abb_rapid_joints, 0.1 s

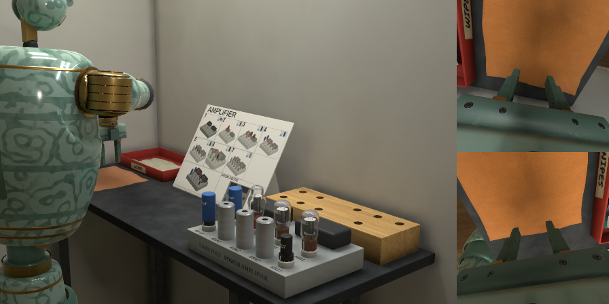R joints 89 -16 -99 45 116 -95 26, 524 102 85, 2 -1 -100, 90 -43 2, 46. L joints 98 30 -111 70 121 -82 -54, 589 225 84, 1 -2 -100, -90 43 -2, 46. Torso joints 316. Base. Camera -1184 -1162 624, 88 42 -24, 43 -90 0
T_ROB_R: MoveAbsJ [89.1,-15.5,-98.7,44.9,116.1,-95.0,25.6], vmax, fine, tool0;
T_ROB_R: g_MoveTo 45.9;
T_ROB_L: MoveAbsJ [97.8,30.2,-110.7,69.5,121.4,-81.8,-54.0], vmax, fine, tool0;
T_ROB_L: g_MoveTo 45.9;
Set_torso [316.3];
Set_base [0.0,0.0,0.0];

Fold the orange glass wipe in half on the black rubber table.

T_ROB_R: MoveAbsJ [89.0,-15.4,-98.7,45.6,116.1,-94.9,26.3], vmax, fine, tool0;
T_ROB_L: MoveAbsJ [97.8,30.6,-110.9,70.3,121.2,-82.1,-53.8], vmax, fine, tool0;
Set_base [0.2,0.0,0.0];
